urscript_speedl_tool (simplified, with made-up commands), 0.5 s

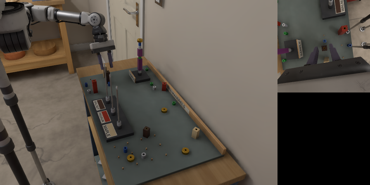R -158 578 1027, 18 90 -40, -91 0 -42, 36. Base. Camera 685, 0 58 81, 100 0 0

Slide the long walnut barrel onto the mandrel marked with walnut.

speedl(in_tool([-0.027, 0.000, 0.058, -0.02, 0.00, 0.03]), a=5)
rq_move(171)
set_base([0.000, 0.000, 0.000])
